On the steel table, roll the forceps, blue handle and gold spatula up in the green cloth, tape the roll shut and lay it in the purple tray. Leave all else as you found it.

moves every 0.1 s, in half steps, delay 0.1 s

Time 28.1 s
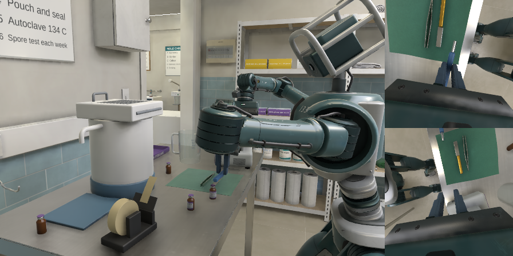C509 R551553524490596472407500536024e609508593 L530576476502598520591506460013e514522390

L529522590498496492500
L476532586499496495500
L459550560500496496500
L466560531
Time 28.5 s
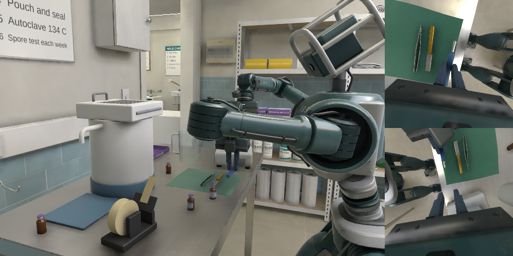C509 R551553525490596472407500536024e609508593 L538580494507598518593500462013e510522412

L480554511
L491540504500500500510
L497522501500500500507
hold
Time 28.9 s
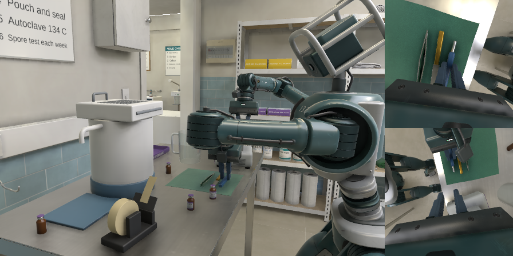C509 R551553524490596472407500536024e609508593 L533591499508598518593500463016e510529415

hold
hold
hold
L501472498
R501506498500500500496 L500448493
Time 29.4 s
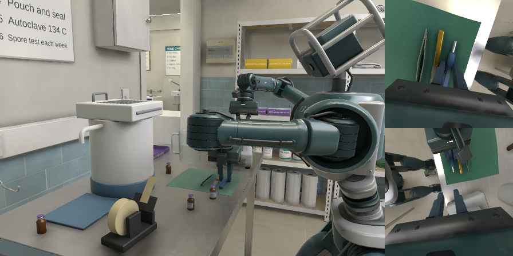C509 R551553524490596472407500536024e609508593 L533592499508598518593500463020e510529415

R501532491503500499500 L495446465
R498566483506502497500 L491462431
R495600472511500497500e453512489 L491480407
R496616467511500497500e441516482 L496496403
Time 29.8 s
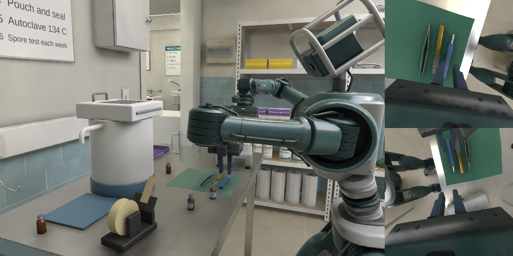C509 R551560523490596474407501537020e607509593 L532582491507598519593500463020e510525407

R500604472509500496500 L505506415
R499578481506500497500 L512510435
R499540490504500500500 L508506466
hold
